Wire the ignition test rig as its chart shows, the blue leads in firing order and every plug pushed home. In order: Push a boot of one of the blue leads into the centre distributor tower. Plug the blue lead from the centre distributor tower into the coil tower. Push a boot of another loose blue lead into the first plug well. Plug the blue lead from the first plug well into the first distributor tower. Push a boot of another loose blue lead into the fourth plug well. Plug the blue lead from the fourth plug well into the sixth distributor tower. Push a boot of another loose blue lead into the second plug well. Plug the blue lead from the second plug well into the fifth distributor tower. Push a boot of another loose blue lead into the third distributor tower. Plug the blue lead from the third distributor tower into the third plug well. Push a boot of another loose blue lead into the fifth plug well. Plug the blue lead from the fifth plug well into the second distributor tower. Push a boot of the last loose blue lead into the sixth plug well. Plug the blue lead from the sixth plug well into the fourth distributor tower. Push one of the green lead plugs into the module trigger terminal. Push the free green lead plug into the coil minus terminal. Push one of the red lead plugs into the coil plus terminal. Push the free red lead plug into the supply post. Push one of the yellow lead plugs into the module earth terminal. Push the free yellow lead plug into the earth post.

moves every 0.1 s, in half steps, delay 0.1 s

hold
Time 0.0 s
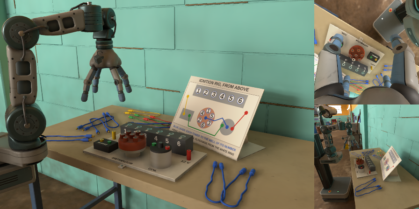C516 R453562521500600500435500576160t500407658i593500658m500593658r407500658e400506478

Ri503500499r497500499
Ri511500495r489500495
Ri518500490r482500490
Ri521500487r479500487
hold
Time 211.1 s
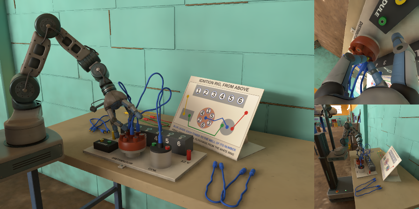C516 R467604546546579458569498572008t500487657i597500656m500514658r403500656e390503565

R498502500
hold
hold
hold
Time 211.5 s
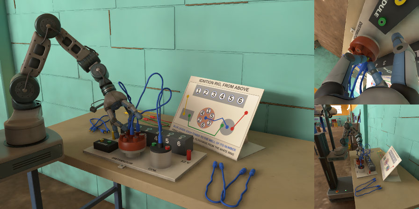C516 R467604546546579458569498572008t500488657i597500656m500514658r403500656e390503565

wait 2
R500502500
R502502500
R502504500
R500506500
hold
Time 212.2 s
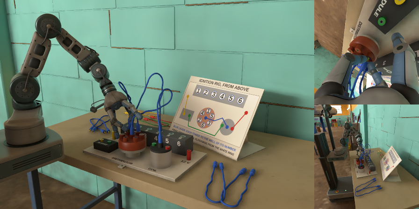C516 R467605546546578458569498572007t500488657i597500656m500514658r402500656e390503565

hold
hold
hold
hold
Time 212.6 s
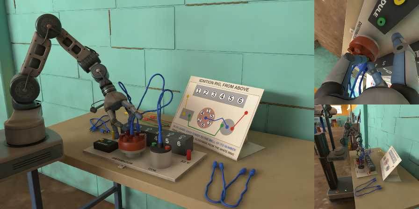C516 R467605547546578458569498572006t500488656i597500656m500514657r402500656e390503565

R500500496
R502498496
R505500494
hold
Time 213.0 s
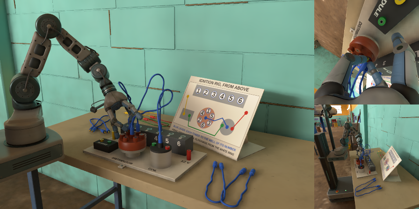C516 R467605546546579458569498572006t500488656i597500656m500514657r402500656e390503565

R502504496
hold
R500504498
R498506498
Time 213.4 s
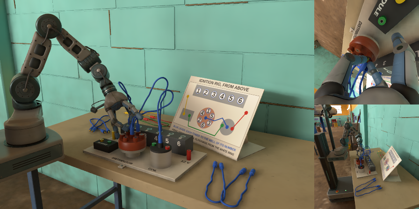C516 R467605546546579458569498572006t500489656i597500656m500514657r402500656e390503565

hold
hold
R500504496
hold
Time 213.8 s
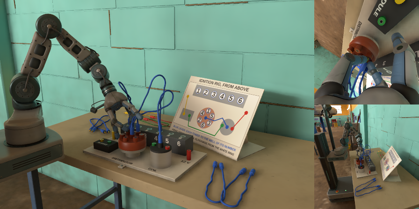C516 R467605546546578458569498572006t500489656i597500656m500514657r402500656e390503565

hold
R500504498
hold
hold
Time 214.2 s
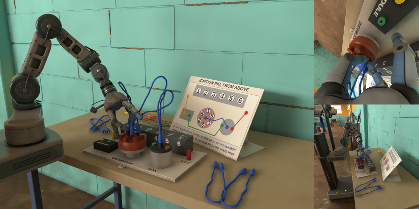C516 R467605546546579458569498572006t500489656i597500656m500514657r402500656e390503565

hold
hold
hold
R498502496
Rt500510495i501500500m500481490r501500500
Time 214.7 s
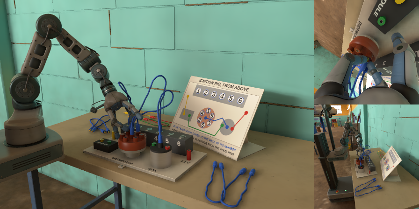C516 R467605546546579458569498572006t500489656i597500656m500514657r402500656e390503565

Rt500506497i507500496m500486493r494500497
Rt500498499i516500491m500497497r485500491
Rt500493501i524500484m500504499r479500487
Rt500492502m500505500r481500487
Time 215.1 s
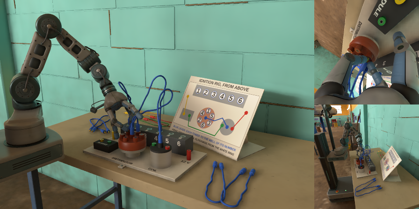C516 R467605546546579458569498572008t500487656i606500651m500515657r394500651e390503565

R500500498i513500490m500505501r485500489
R502498500t500497501i506500494m500504501
R504492498m500501500
R506486497t500500499r499500499
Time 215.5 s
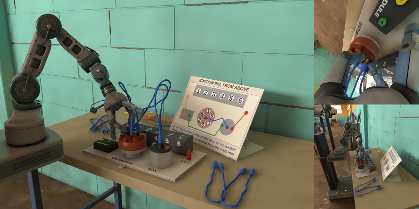C516 R467605546545579458569498572020t500480658i623500639m500520658r376500638e390503565

R506482497
R506484497
R506490499
hold
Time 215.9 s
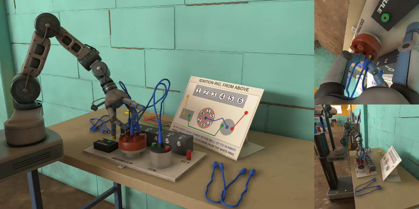C516 R468602545545579458569498572020t500481657i624500638m500520657r376500638e389502564

hold
hold
hold
R502502498
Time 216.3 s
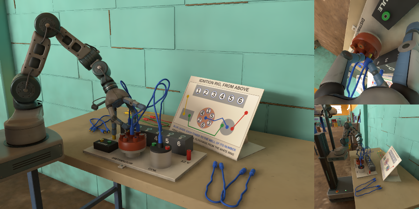C516 R469601545545579458569498572020t500481657i624500638m500520657r376500638e389502564

R506504497
R508504497
R506504497
R504502498
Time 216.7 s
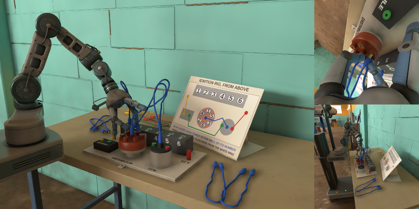C516 R470602545545579458569498572019t500481657i624500638m500518657r376500638e391502564

Rm500501501
Rt500504500m500497501
hold
Rm500497501
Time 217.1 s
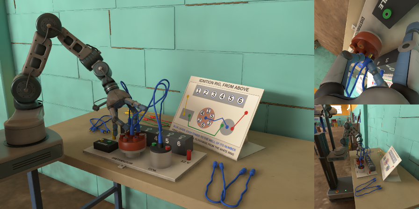C516 R470602545546579458569498572015t500482657i624500638m500516657r376500638e391503564

Rt500504500m500502500
Rt500504500m500502500
Rt500504500
Rt500501499m500495498r501500501
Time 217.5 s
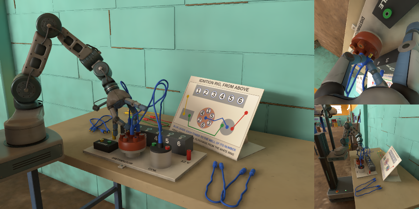C516 R470602544545579458569498572010t500487657i624500638m500516657r376500638e391503564

Rt500504497i497500502m500487495r505500504
Rt500509494i494500506m500481490r507500506
Rt500507496i493500506m500488494
Rt500504498i493500505m500495498r507500505
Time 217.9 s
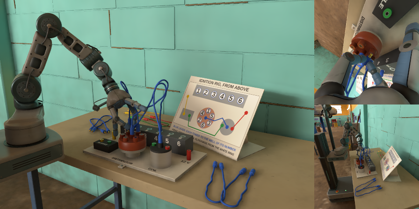C516 R470602545545579458569498572007t500487657i621500640m500512656r380500641e391503564

Ri493500505r507500505
Rt500503498i493500505r507500505
Ri493500505m500494497r507500505
Ri493500505r507500505
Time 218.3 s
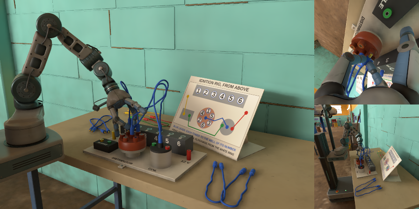C516 R470602545545579458569498572008t500487657i613500647m500513657r387500647e391503564

Rt500504498i493500504m500493496r507500504
hold
Ri496500502m500493497r504500502
Rt500504499i496500502m500494497r504500502
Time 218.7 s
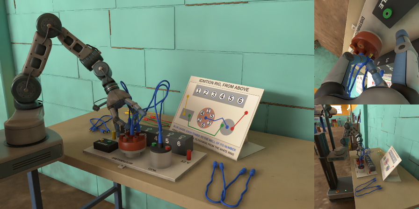C516 R470602545545579458569498572007t500486656i605500652m500513656r395500652e391503564

R498500500i498500501r502500501
R496500502
R494500503
R491500505
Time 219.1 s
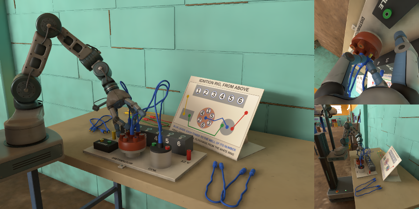C516 R470602545546579458569498572007t500487657i602500653m500513657r397500653e390502564

R491500505t500504498m500493497
R491500505m500494497
R494502503i501500499r499500500
R492502503t500501499i500500501m500497498r501500500
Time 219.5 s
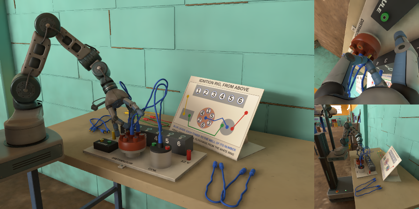C516 R468602546546579458569498572000t500490655i602500653m500508654r397500653e389502565

R492504503t500501500i501500499m500498500r499500500
R494504501i503500498m500498500r497500499
Ri505500497r495500497
R500500500t500500502i521500485m500506503r480500485
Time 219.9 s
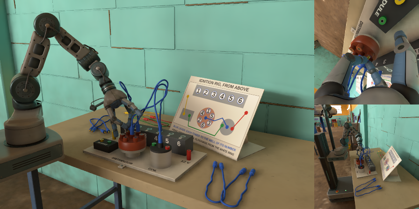C516 R466603546546579458569498572000t500490655i603500653m500508655r396500653e389502565

Rt500501502
hold
Rt500504501
Rt500505500
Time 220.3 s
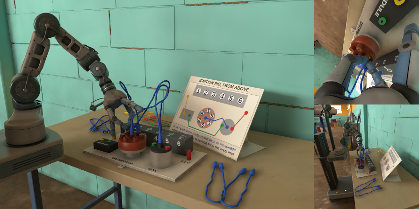C516 R466603546545579458569498572003t500491657i623500639m500513657r377500639e389502565

Rt500502499m500497499
Rt500505496i497500503m500489495r503500503
Rt500509494i493500506m500482491r506500505
Rt500510494m500482490r507500506
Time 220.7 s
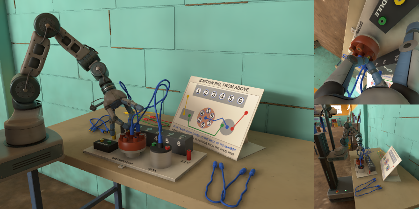C516 R466603546545579458569498572000t500495656i623500639m500510656r377500639e389502565

Rt500505497i493500505m500491495r507500505
Rt500500499i493500505m500498499r507500505
Rt500499500i493500505m500499499r507500505
Rt500499500m500499499
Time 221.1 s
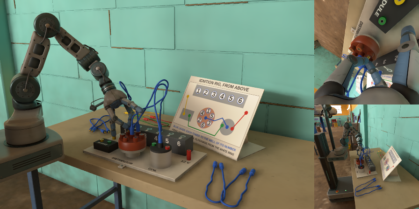C516 R466603546545579458569498572000t500494656i614500646m500510656r386500646e389502565

Rt500495501i502500499m500503500r498500499
Rt500489501i510500492m500508501r491500493
Rt500487501i513500490m500510501r488500490
hold
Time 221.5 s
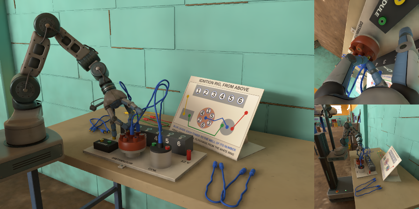C516 R466603546545579458569498572009t500487657i617500644m500514657r383500644e389502565

hold
R500500500500496500500t500499500m500501500r498500499
R502500498500486502500
R504500496500476502500
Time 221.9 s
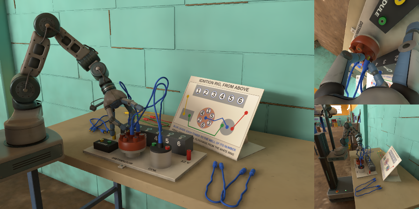C516 R467603546546579459567499574021t500480657i624500638m500520657r376500638e388502564

R505500494498474502500
R504500496498478500500
R502498498500488500500
hold
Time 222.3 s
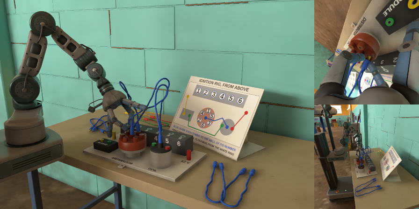C516 R468603546552579466554500584021t500480657i624500638m500520657r376500638e386500561

R500500500
hold
hold
hold
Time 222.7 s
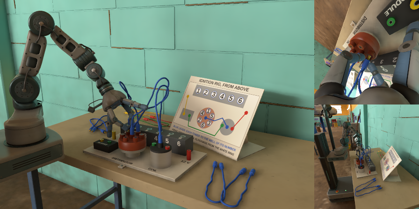C516 R468603546552579467554500584021t500480657i624500638m500520657r376500638e386500561

hold
R504502498500498500500
R508504497500496500500
R508504497500494500500
R508504497
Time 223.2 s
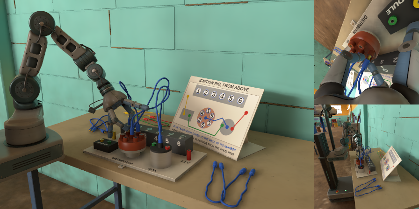C516 R469603546553579468552500585021t500480657i624500638m500520657r376500638e386501561

R508502497500496500500
R508502497
hold
hold
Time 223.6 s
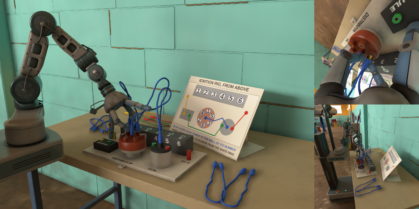C516 R470604545553579469550500586021t500480657i624500638m500520657r376500638e388501561

Rt500505500m500496500
hold
Rt500505500m500496500
Rt500505500m500498500
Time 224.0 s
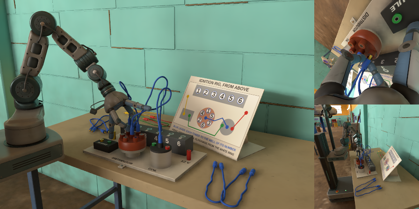C516 R470604545553579469550500586015t500484658i624500638m500518658r376500638e388501561

Rt500503499m500495498
Rt500508496i497500503m500487494r503500502
Rt500512493i493500506m500480490r506500506
Rt500513493i493500506m500480489r507500506
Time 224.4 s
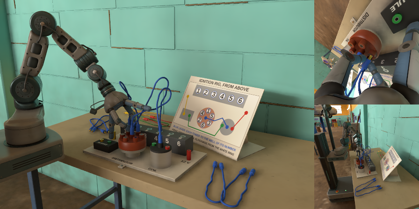C516 R470604545553579469550500586011t500486657i622500640m500516657r378500640e388501561

Ri493500506r507500505
Ri493500505r507500505
Ri493500505r507500505
Ri493500505r507500505
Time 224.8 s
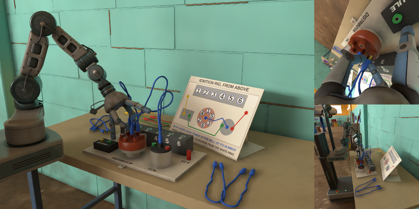C516 R470604545553579469550500587011t500486657i613500647m500516657r386500646e388501561

Ri493500505r507500505
Ri493500505r507500505
Rr507500504
Ri499500501r507500504
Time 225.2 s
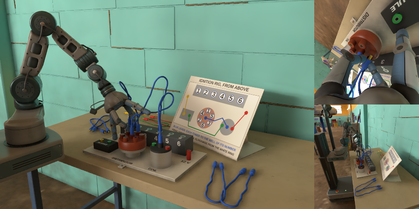C516 R470604545553579469550500587011t500486657i606500652m500516657r392500651e388501561

Ri503500498r506500503
Rr507500504
R498500502
hold
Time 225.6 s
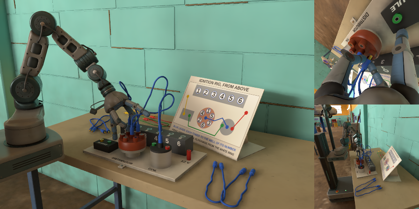C516 R470604545553579469550500586011t500486657i608500651m500516657r399500654e388501561

hold
hold
hold
hold
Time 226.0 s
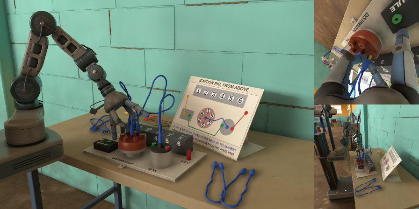C516 R470604545553579469550500587011t500486657i609500651m500516657r400500655e388501561

hold
hold
hold
R496500502
R494500501t500513493m500480489
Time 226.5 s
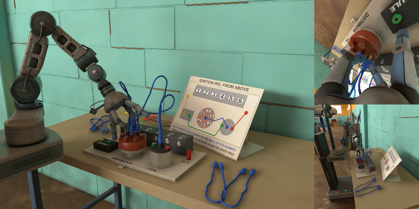C516 R470604545553579469550500587011t500486657i609500651m500516657r400500655e387501561

R492498501
R492498503
R490500503
R490500503
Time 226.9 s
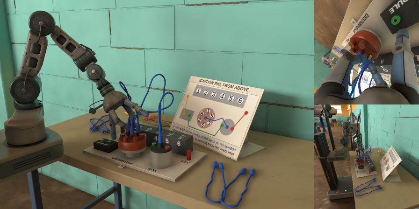C516 R469603545554578469550500586010t500487657i609500651m500516657r400500655e386500561

R488502503
R488504501
R488506501
R490508501
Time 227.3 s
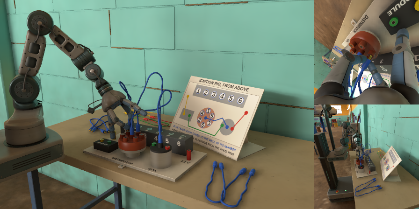C516 R468602545554578469550499587010t500487657i609500651m500516657r400500655e384500560

R492508501
hold
R494508501
hold
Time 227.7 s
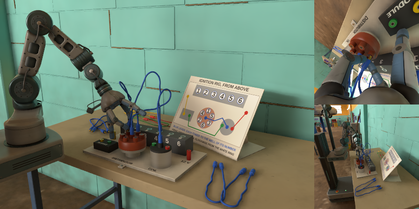C516 R467603546554578469550499587010t500487657i609500651m500516657r400500655e384500560

hold
R496504502
R496500500
R498496500500500500500
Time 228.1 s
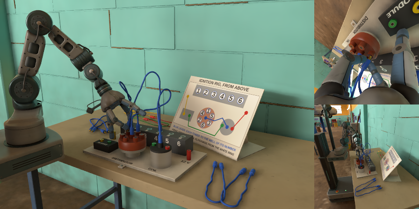C516 R467602546554578469550500587010t500487657i609500651m500516657r400500655e384500560

R502494498500500496500
R507494495499500490500
R507498495498498484500
hold
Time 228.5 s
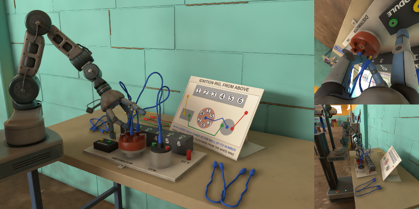C516 R467602545558576469550498587010t500487657i609500651m500516657r401500656e383500560

hold
R502498498
hold
hold
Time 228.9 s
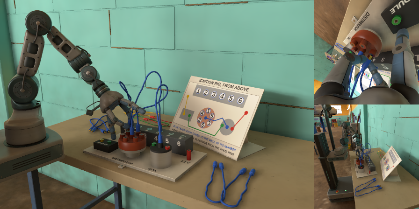C516 R468601545560573469549496587010t500487657i609500651m500516657r401500656e383500560

R500500500
hold
hold
R502502498500500498500
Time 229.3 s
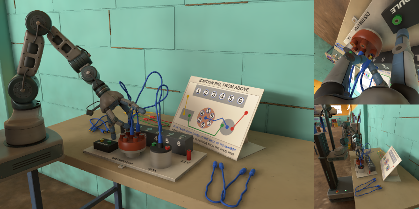C516 R468601545560573469549496587010t500487657i609500651m500516657r401500656e383500560

R504504496
R504506496
R500506500
R498504502
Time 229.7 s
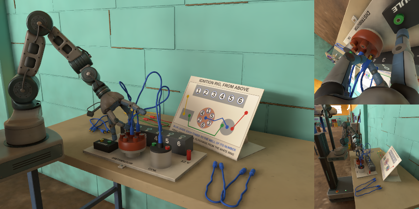C516 R469602544561573469549496587010t500487657i609500651m500516657r401500656e384500560

R496504502
R496506502
hold
R498508502
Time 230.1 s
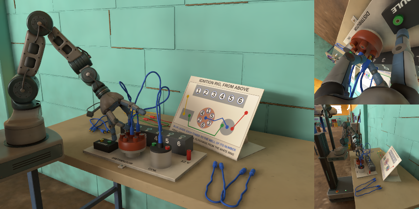C516 R468602545561573469549496587010t500487656i609500651m500516657r401500656e384500561

R498508502
hold
hold
R498502502
R500498500
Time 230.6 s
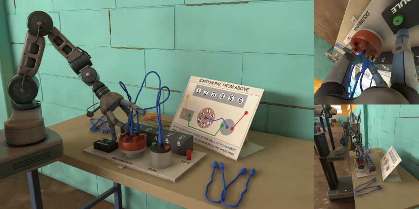C516 R468603545561572469549496587010t500487656i609500651m500516657r401500656e385500561

R502496500500506500500
R502492498500512500500
R502494500502522502500
R502498500502530502500
